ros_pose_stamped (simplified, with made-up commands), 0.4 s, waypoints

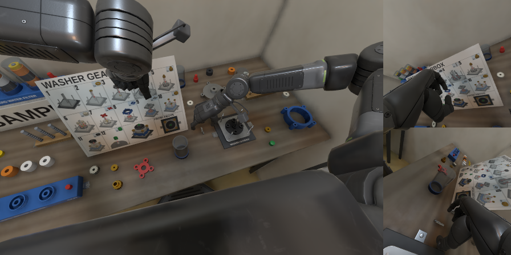R 359 -128 40, 2 0 -100, -4 100 0, 45, tips 15 6 122, 15 88 123, 7 43 74, -10 40 66, -21 39 59. L 379 58 263, 0 -1 -100, -91 -42 0, 6, tips 17 -32 106, 18 -62 108, 6 -44 75, -10 -40 66, -22 -39 59. Base. Head -12 59. Camera 71 -15 567, 48 -11 -87, -21 -98 1
right_pose: {position: {x: 0.3587, y: -0.1285, z: 0.0404}, orientation: {x: -0.018, y: 1.000, z: 0.000, w: 0.012}}
right_gripper: {position: 0.0445}
right_thumb: {thumb_x: 0.0154, thumb_y: 0.0059, thumb_z: 0.1220}
right_index: {index_x: 0.0148, index_y: 0.0876, index_z: 0.1233}
right_middle: {middle_x: 0.0066, middle_y: 0.0432, middle_z: 0.0742}
right_ring: {ring_x: -0.0096, ring_y: 0.0403, ring_z: 0.0656}
right_little: {little_x: -0.0213, little_y: 0.0392, little_z: 0.0593}
left_pose: {position: {x: 0.3791, y: 0.0584, z: 0.2628}, orientation: {x: 0.843, y: -0.538, z: 0.002, w: 0.002}}
left_gripper: {position: 0.0057}
left_thumb: {thumb_x: 0.0173, thumb_y: -0.0323, thumb_z: 0.1065}
left_index: {index_x: 0.0180, index_y: -0.0623, index_z: 0.1077}
left_middle: {middle_x: 0.0063, middle_y: -0.0436, middle_z: 0.0745}
left_ring: {ring_x: -0.0101, ring_y: -0.0401, ring_z: 0.0662}
left_little: {little_x: -0.0217, little_y: -0.0389, little_z: 0.0594}
base: {forward: 0.0000, left: 0.0000, turn_left: 0.000}
head: {pan: -0.208, tilt: 1.027}

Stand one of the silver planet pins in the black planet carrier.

right_pose: {position: {x: 0.3584, y: -0.1283, z: 0.0403}, orientation: {x: -0.020, y: 0.998, z: 0.002, w: 0.061}}
right_gripper: {position: 0.0196}
right_thumb: {thumb_x: 0.0169, thumb_y: 0.0236, thumb_z: 0.1063}
right_index: {index_x: 0.0168, index_y: 0.0702, index_z: 0.1078}
right_middle: {middle_x: 0.0066, middle_y: 0.0433, middle_z: 0.0743}
right_ring: {ring_x: -0.0096, ring_y: 0.0404, ring_z: 0.0663}
right_little: {little_x: -0.0214, little_y: 0.0393, little_z: 0.0600}
left_pose: {position: {x: 0.3793, y: 0.0577, z: 0.2631}, orientation: {x: 0.843, y: -0.538, z: 0.003, w: 0.002}}
left_gripper: {position: 0.0056}
left_thumb: {thumb_x: 0.0173, thumb_y: -0.0321, thumb_z: 0.1066}
left_index: {index_x: 0.0180, index_y: -0.0624, index_z: 0.1078}
left_middle: {middle_x: 0.0063, middle_y: -0.0433, middle_z: 0.0741}
left_ring: {ring_x: -0.0101, ring_y: -0.0402, ring_z: 0.0664}
left_little: {little_x: -0.0208, little_y: -0.0388, little_z: 0.0593}
base: {forward: -0.0005, left: 0.0002, turn_left: 0.000}
head: {pan: -0.207, tilt: 1.023}
